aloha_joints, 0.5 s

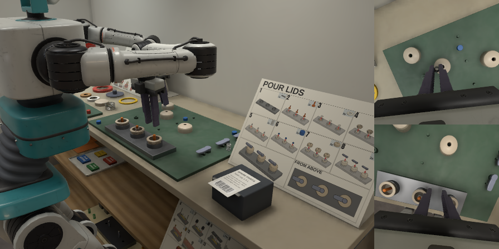R joints 89 22 -93 111 -98 86 -97, 396 -38 94, 9 1 -100, 10 -100 0, 30. L joints 91 27 -100 76 87 -72 38, 592 144 81, 18 -4 -98, -22 -97 0, 14. Torso joints 313. Base. Camera -210 -927 528, 61 70 -39, 75 -66 -1
[1.597, 0.472, -1.749, 1.335, 1.513, -1.264, 0.658, 0.11, 1.549, 0.390, -1.630, 1.931, -1.703, 1.499, -1.692, 0.24, 0.313, 0.000, 0.000, 0.000]

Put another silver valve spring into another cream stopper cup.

[1.677, 0.651, -1.762, 1.890, 1.465, -1.316, 0.953, 0.08, 1.529, 0.587, -1.632, 1.809, -1.712, 1.509, -1.456, 0.24, 0.312, 0.000, 0.000, 0.000]
